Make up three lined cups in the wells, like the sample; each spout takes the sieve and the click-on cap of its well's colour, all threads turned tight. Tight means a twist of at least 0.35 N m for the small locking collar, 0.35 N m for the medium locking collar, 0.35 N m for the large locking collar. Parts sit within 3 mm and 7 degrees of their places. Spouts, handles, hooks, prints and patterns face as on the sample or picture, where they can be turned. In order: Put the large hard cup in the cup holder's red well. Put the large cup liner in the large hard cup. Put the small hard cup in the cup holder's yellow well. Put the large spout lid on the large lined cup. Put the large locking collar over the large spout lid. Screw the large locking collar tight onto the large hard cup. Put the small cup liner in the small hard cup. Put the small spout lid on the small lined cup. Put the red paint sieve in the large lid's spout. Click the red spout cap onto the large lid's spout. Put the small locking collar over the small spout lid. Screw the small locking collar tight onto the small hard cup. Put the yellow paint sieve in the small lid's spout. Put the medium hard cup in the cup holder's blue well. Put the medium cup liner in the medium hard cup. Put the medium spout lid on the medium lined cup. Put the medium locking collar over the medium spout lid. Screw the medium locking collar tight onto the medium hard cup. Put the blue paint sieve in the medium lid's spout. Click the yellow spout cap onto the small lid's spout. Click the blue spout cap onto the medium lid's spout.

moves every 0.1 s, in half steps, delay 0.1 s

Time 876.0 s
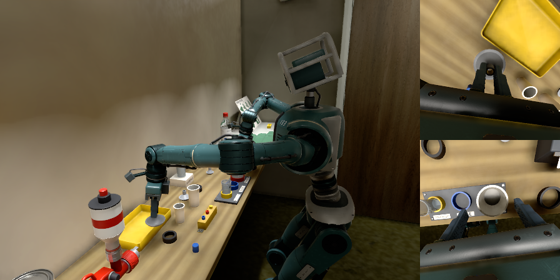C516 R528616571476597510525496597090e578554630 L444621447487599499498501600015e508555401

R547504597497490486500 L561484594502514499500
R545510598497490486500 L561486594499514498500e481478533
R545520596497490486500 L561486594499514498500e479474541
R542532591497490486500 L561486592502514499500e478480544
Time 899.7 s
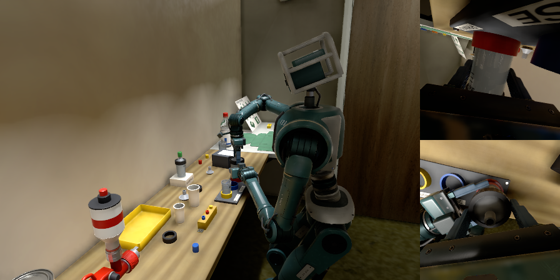C516 R525623570500600500496500600076e571556627 L524636571485525596401500485065e550644449

R500500500500566500500
R500500500500576500500
R500500500500570500500e498492496
R500500500500560500500
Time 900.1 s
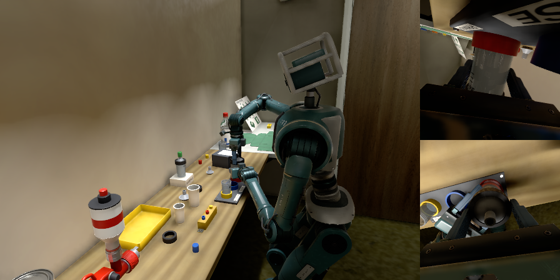C516 R525623570500600500544500590076e571555627 L524636571485525596401500485065e550644449

R500500500500546500500
R500500500500534500500
R500500500500518500500
hold
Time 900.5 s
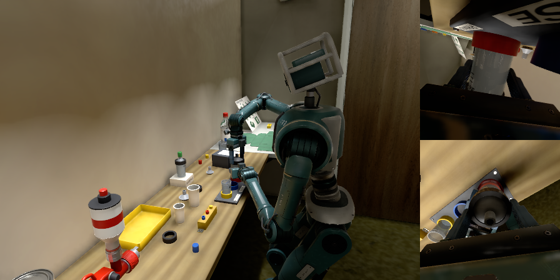C516 R525623570500600500570500572076e571554627 L524636571485525596401500485065e550644449

hold
R500500500500522500500
R500500500500546500500
R500500500500564500500
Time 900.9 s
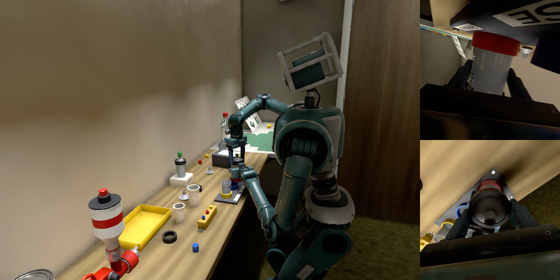C516 R525623570500600500578500563076e571554627 L524636571485525596401500485065e550644449

R500500500500574500500e498492496
R498500501500578500500
R497500499500582500500
R498500501498576501500 L498500501500492500500
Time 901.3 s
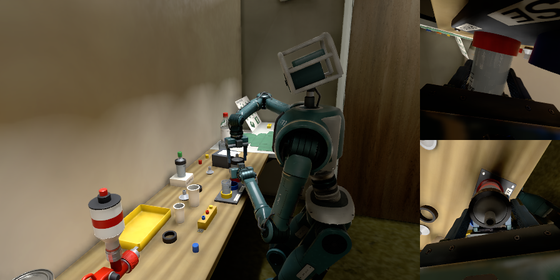C516 R525623570501600500598499518077e571553627 L524636571488525596401500488065e546643448

R500500500498562501500
R498500501500552500500e498492496
R498500501500542500500
R498500501500526500500
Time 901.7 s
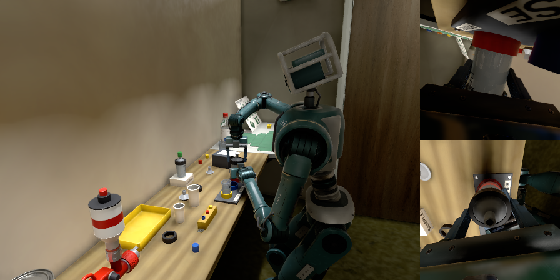C516 R525624570500600500598500481077e571553627 L525636571489525596401500488065e545643448

R498500501500516500500
hold
hold
R498500501500504500500 L498500501500492500518
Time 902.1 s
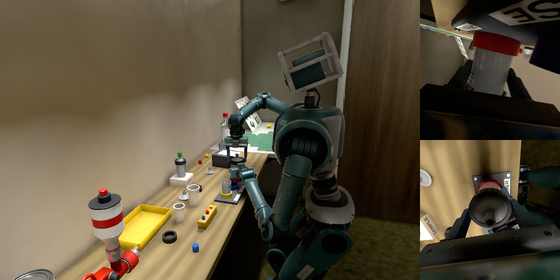C516 R525624570500600500597499475076e571553627 L525636571488525596401500488065e546643448

R498500501500502500500
hold
R500500500501496502500 L498500496
R500498500501488502500 L501498488e512504493
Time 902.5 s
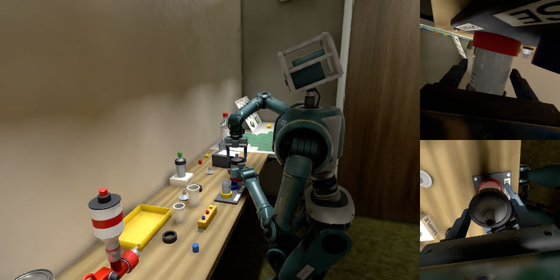C516 R525624570501600500596499474076e571553627 L524636571486525596401501485083e549644449

R499498498500480500512 L503494476e516504483
R499498498500484500500 L507490453e515502460
R500500500 L507484433496502502500e506494438
L502482415481510508500e465482430
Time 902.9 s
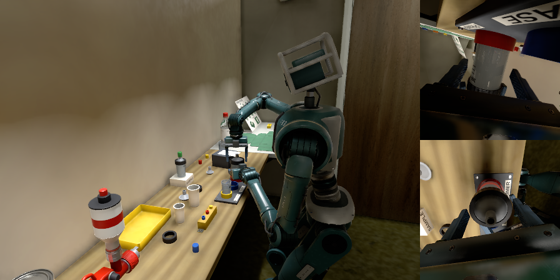C516 R525623570501600500599499484088e571553627 L525634563485525596401500485083e552645444

R500500500 L490480405463518515500e418464431
R500490500 L471478402454526524500e382444436
R498478501500498500500 L454476405453532532475e371422440
R494466506500490500500 L442476408456536537500
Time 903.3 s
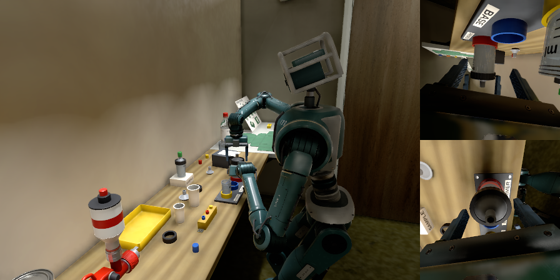C516 R525622570500600500599500484088e571552627 L521629543494548587401484501083e537637429

R484458513500478500460 L434478410458542540500
R462470531500458500460 L428480411460548544500
R439490548500442500460 L423484414462552543500
R427508559500430500460 L417488417463554542500
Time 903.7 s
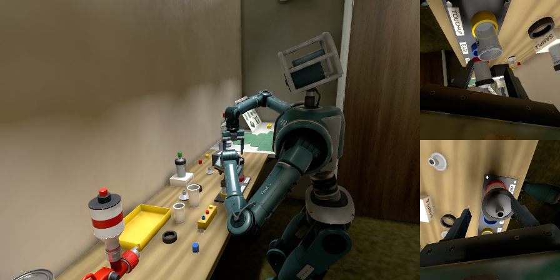C516 R519615575500600500600500507074e572550627 L507625523501571570417462540058e515616417

R423520564500424500460e478518493 L417492420465556541500
R421528565500422500500e471516488 L415496421464558539500
R420534563501422502500e465520485 L413500422462558536500
R424544561501420502500e465528485 L411504423463556533500
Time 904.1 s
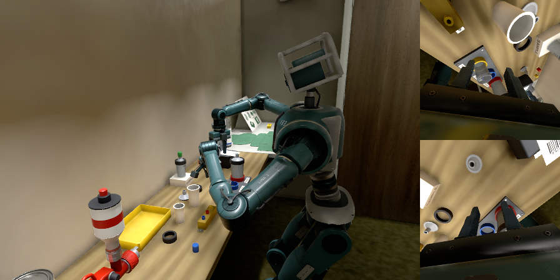C516 R502619589501600500581499559038e568554625 L489623505502588548455458579058e507601412

R433552556501424502500e464532483 L409506424463554533500
R449558541501434502500e469532485 L408510425462554531500
R468558524501448502500 L408510429462552527500
R486546512501470502500 L420512439465548523500
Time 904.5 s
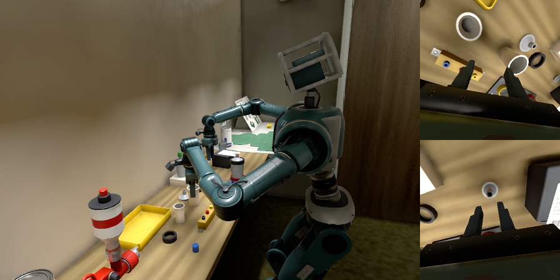C516 R489631599501600500540500592029e560561622 L469624489496597522500478598058e503593412

R496530505 L437514450467544520500
R498514501500498500500 L461516469478532514500
L484516488488520507500
L496510497
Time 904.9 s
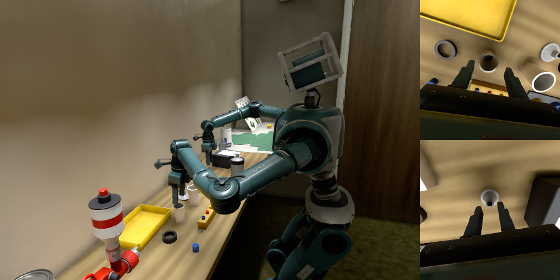C516 R488637600501600500532499595029e558565621 L458627479488599505528499596058e501589414

hold
L500500500
hold
L500502500501500502497
L500510500501500502496
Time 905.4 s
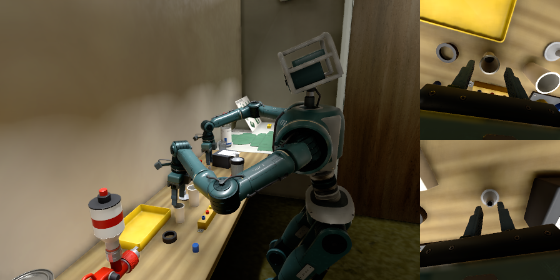C516 R488636600501600500532499595029e558565621 L457628479488599504531500595057e501589414

L500518500
L498526501500500500497
L498528501
L500522500
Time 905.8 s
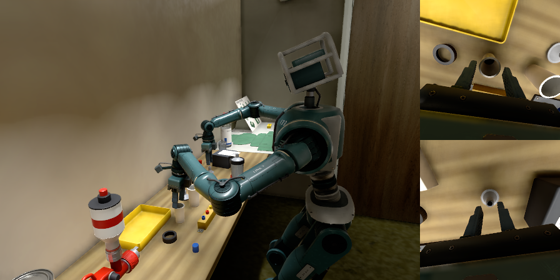C516 R488636600501600500532499595029e558565621 L457633479487599504531500595051e502590414

L500512500
L500506500
L500504500
hold
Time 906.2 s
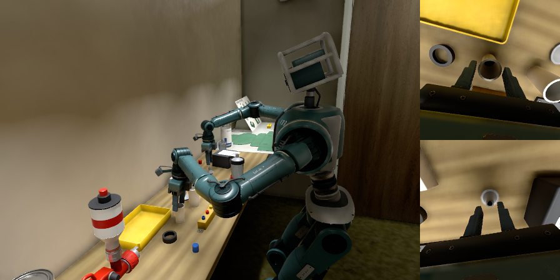C516 R488636600501600500532499595029e558564621 L457635479487599504531500595051e502591414

hold
L500500500500500500497
L500500500500500500496
hold
L500500500500500500497
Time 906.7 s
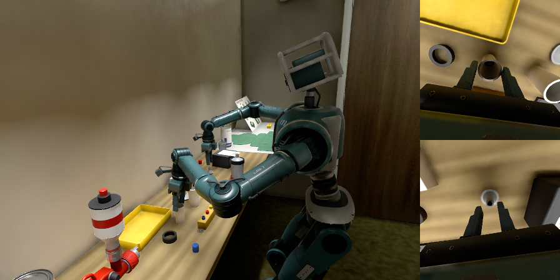C516 R488636600501600500532499595029e558565621 L457635479487599504531500595047e502591414

hold
hold
L500500500500500500497
hold
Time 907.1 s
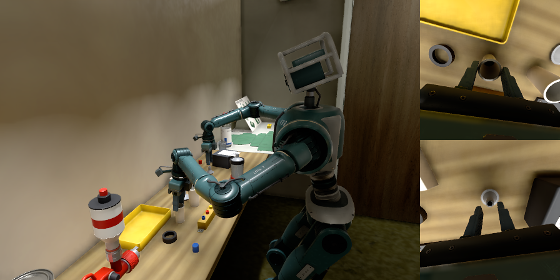C516 R488636600501600500532499595029e558565621 L457635479487599504531500595044e502591414

L500498500
L500490500
L501480502
L505462504500506500500
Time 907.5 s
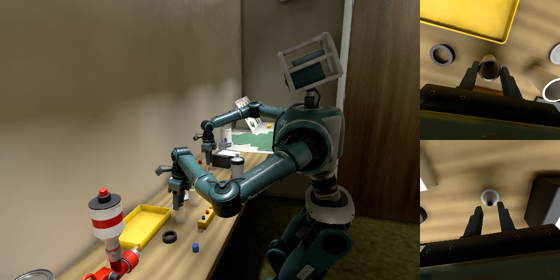C516 R488636600501600500532499595029e558565621 L457634479487599504531500595042e502591414

L513448511500512500500
L533438528499520498500
L551436545499528498500
L565442558499532498500e479474529
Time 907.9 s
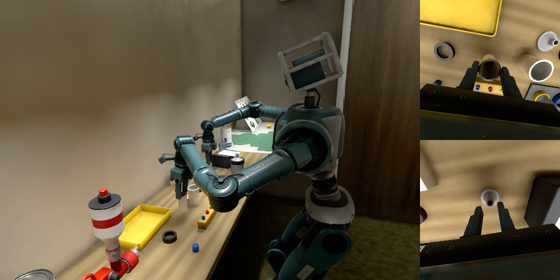C516 R488636600501600500532499595029e558565621 L462622484488599505541500591042e500587415

L573452565499534498500e477462533
L578462570500534500500e477458537
L581468572500534500500e477454542
L584472573499534498500e477466555
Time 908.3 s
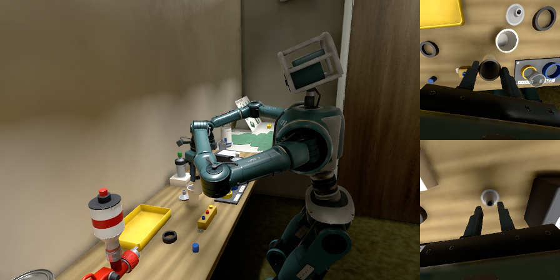C516 R488636600501600500532499595029e558564621 L478612498490599508563500578042e495580422

L581474572499534498500e479466559
L581476572502534499500e483460566
L581478572502534499500
L572494563502530499500
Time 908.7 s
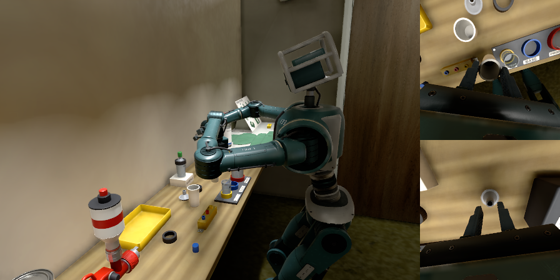C516 R488636600501600500532499595029e558564621 L496606514492599510581500559042e491571435

L557512551500524500500
L535526531500514500500
L516530514502506499500
L504520503502502499500
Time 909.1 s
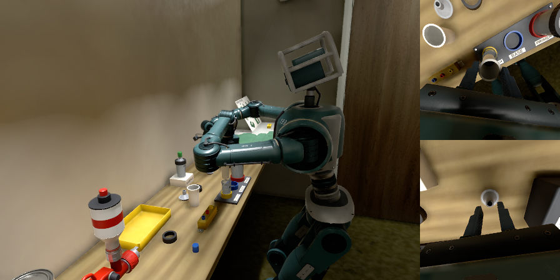C516 R488637600501600500532499595029e558564621 L507610524494599511589500546042e490571448

L500508500
hold
hold
R500512500 L500510500502500499500
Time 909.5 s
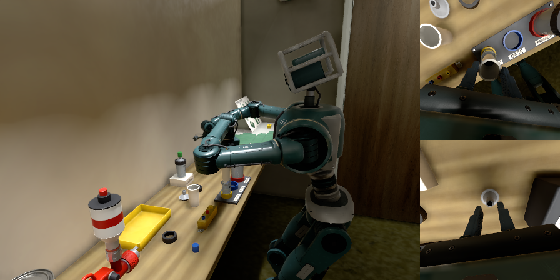C516 R488636600501600500532499595029e558564621 L507611524494599512589500546042e490573448

R500524500 L500522500504500500500
R500532500 L498538501
R500534500501500502500 L498550501
R500526500 L500552500
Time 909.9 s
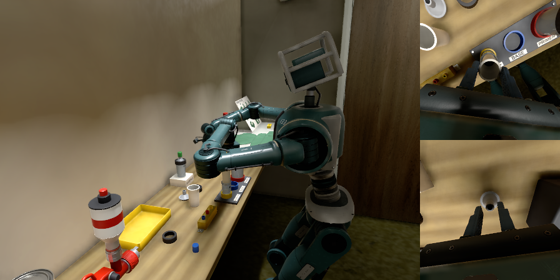C516 R488642600501600500532499595029e557566621 L507618524494599514589499546042e490576446

R500518500 L500544500
R500510500 L500536500
R500504500500500500478 L500528500
L500520500
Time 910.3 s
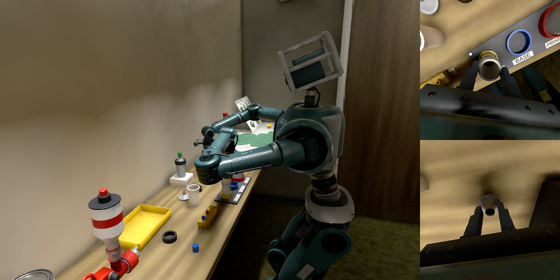C516 R488645600500600501532499595027e557568620 L507627524494599513589499546042e491581445

R500500500 L500512500
hold
L500502500500500500513
hold
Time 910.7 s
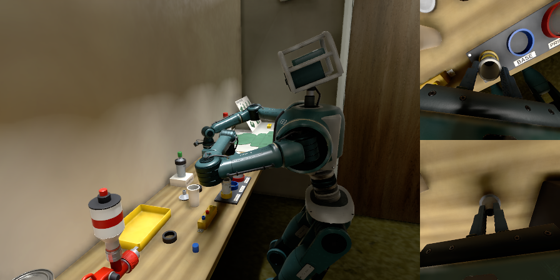C516 R488645600500600501532499595015e557568620 L507629524494599514589499546042e491583445

hold
hold
hold
R500492500
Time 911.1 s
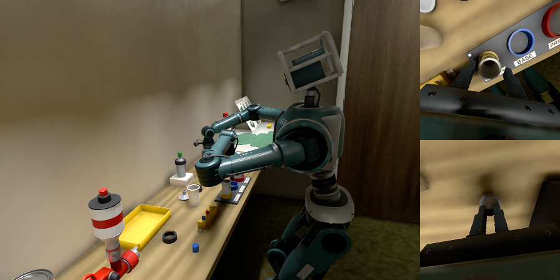C516 R488645600500600501532499595015e557568620 L507629524494599513589499546055e491583445

R500480500
R502462495 L500490500
R505448484 L498476496499496498500
R511438460 L493464483498480496500
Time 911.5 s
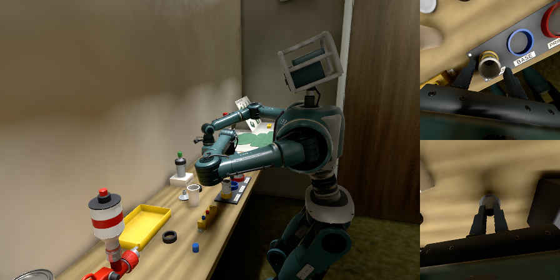C516 R489639599500600501532499595015e558567621 L507628524494599513589499546055e491582445

R516434437e497464495 L483458464499458494497
R521440416e492462489 L470472435499434489500
R524450405e484468483 L457490410496418488497
R525462398499500498500e476472476 L452504401495410487500
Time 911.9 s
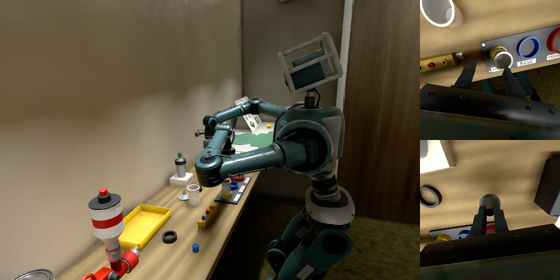C516 R492626585500600501532499595015e558559620 L502621513495599510565495575049e491580438

R528468395 L451512399494408489497
R529472394 L451520399494406489500
R528472395 L453524403494408492497
R526474396 L459538415493414495500
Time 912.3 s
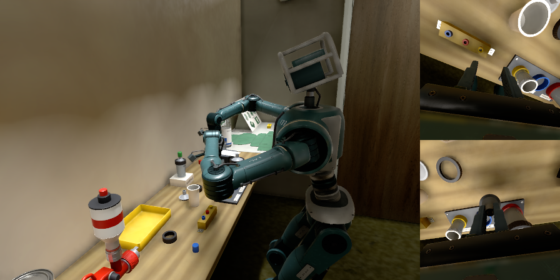C516 R498619562500600501532499595015e552554614 L491624491499600504501496600043e497580418

R528474395e462476450 L468548431494424497497
R528476395e461476444 L481548460496452497500
R527478397e461480439 L493540483497478499497
R524494408e465488442 L498524496
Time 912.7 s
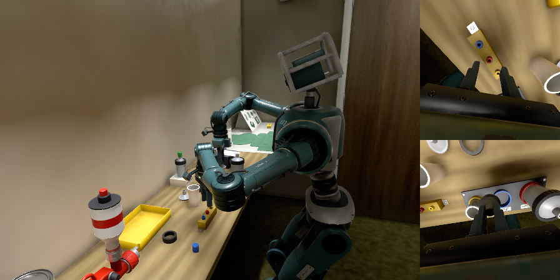C516 R504613539500600501532499595015e544549603 L486633479500600500456500590037e503582407

R520510423 L500508500498498501500
R513526452 L501500502500500500500
R505532479
R500522496
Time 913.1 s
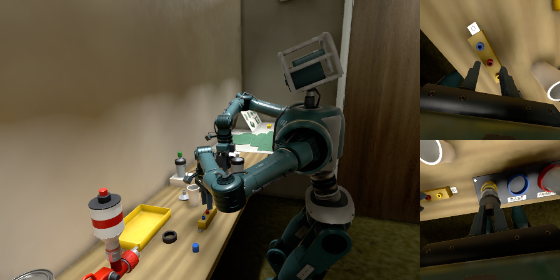C516 R507616525500600500532499595015e537549593 L486635479500600499455501589037e504583407

R500508500
hold
hold
R500506500
R500512500501500502500
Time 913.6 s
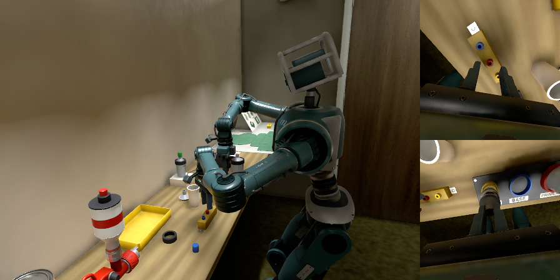C516 R507618524500600500532500595015e536550592 L486635479500600499455501589037e504583407

R498520501
R498526501499500503500
R500528500
R500524500
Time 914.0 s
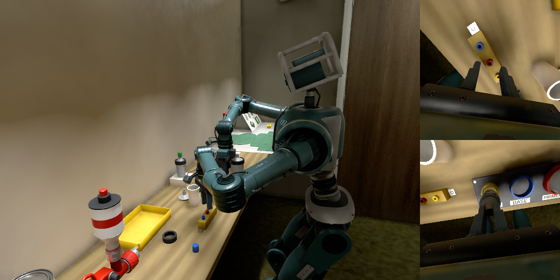C516 R507622524499600500532500595015e536552592 L486635479500600499455501589037e504583407

R500526500
R500528500
R500534500
R500540500
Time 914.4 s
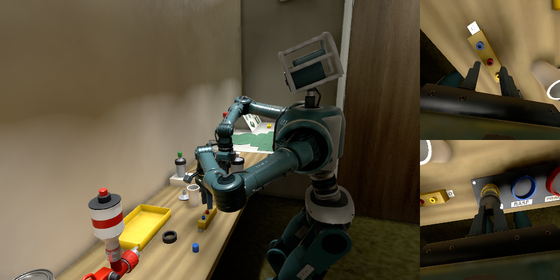C516 R507625524499600500532500595015e535554592 L486635479500600499455501589037e504583407

R500542500
hold
hold
hold
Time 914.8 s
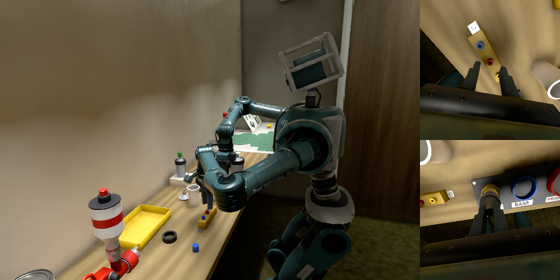C516 R507625524498600500532500595015e535554592 L486635479500600499455501589037e504583407

R500526500 L496510500500500500490
R500514500e500500500 L496520500
R500508500e501494497 L496528500
R500504500502500499512e500498500 L497528499
